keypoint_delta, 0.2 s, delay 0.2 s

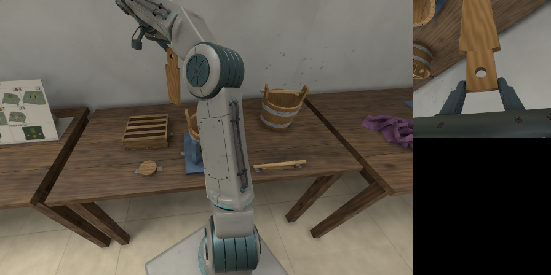R -133 238 717, 32 78 55, -86 0 51, 50. Base. Camera 677, 0 71 70, 100 0 0

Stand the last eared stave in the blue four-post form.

R568495484515500462559500478
